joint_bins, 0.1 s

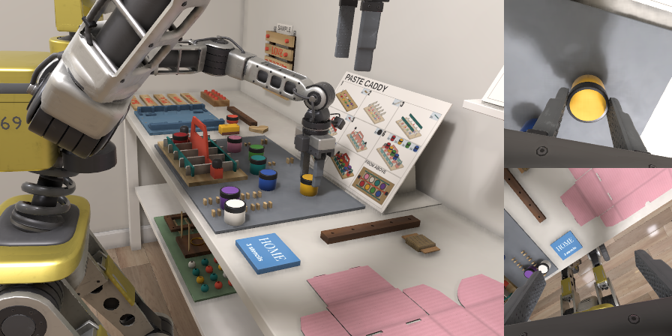R joints 147 33 -121 83 -46 102 -128, 420 -200 408, 0 0 -100, -19 -98 0, 110. L joints 88 31 -101 74 -88 78 55, 534 181 52, 0 0 -100, 21 -98 0, 47. Torso joints 380. Base. Camera 131 -798 487, 23 90 -37, 97 -23 6

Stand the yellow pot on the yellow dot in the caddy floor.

128 128 128 128 128 128 128 255 131 130 129 131 129 130 129 105 128 128 128 128
